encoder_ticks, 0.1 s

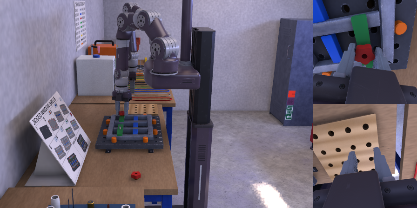R joints 53 51 10 127 0 -8 -54, 224 -410 127, 0 0 -100, 0 -100 0, 35. L joints -50 41 42 92 -2 4 122, 270 -58 89, 0 0 -100, 94 -34 0, 38. Torso joints 873. Base. Camera 161 1751 692, -4 -96 -29, -100 4 2
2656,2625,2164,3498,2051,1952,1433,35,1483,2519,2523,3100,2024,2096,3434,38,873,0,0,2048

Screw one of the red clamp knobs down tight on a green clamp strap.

2656,2625,2164,3498,2051,1952,1433,35,1484,2522,2524,3098,2024,2094,3438,0,873,0,0,2048
